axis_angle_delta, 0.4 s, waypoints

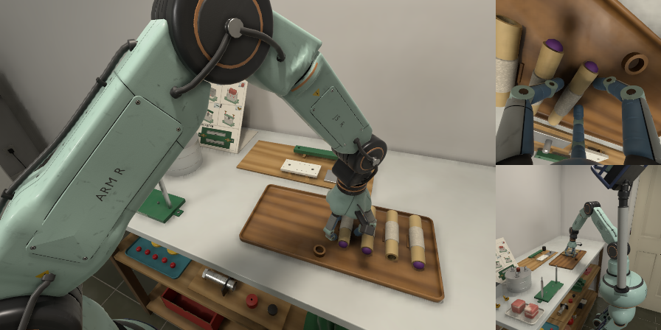R 457 -290 27, 10 1 -100, -5 100 0, 52, tips 0 -34 147, 29 17 147, -29 17 146. Base. Camera -19 -316 553, 70 42 -58, 45 -89 -9

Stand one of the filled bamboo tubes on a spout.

position: 0.0 0.0 0.0; rotation: 0.01 0.03 1.00 0.5; gripper: 3.5; thumb: 0.0 1.0 0.3; index: -0.8 -0.5 0.0; middle: 0.8 -0.5 0.0
base: 0.0 0.0 0.0
